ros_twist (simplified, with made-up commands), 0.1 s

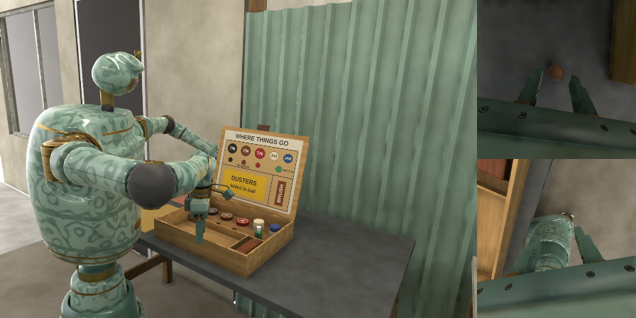R 385 -134 160, 1 0 -100, 5 -100 0, 53. L 427 500 56, 27 -28 -92, -73 -68 0, 42. Base. Camera 496 -987 599, -1 97 -23, 100 2 4

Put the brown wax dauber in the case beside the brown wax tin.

right_twist: {linear: {x: 0.000, y: 0.000, z: 0.000}, angular: {x: 0.00, y: 0.00, z: 0.00}}
right_gripper: {position: 0.053}
left_twist: {linear: {x: 0.000, y: 0.000, z: 0.000}, angular: {x: 0.00, y: 0.00, z: 0.00}}
left_gripper: {position: 0.036}
cmd_vel: {linear: {x: 0.000, y: 0.000}, angular: {z: 0.00}}
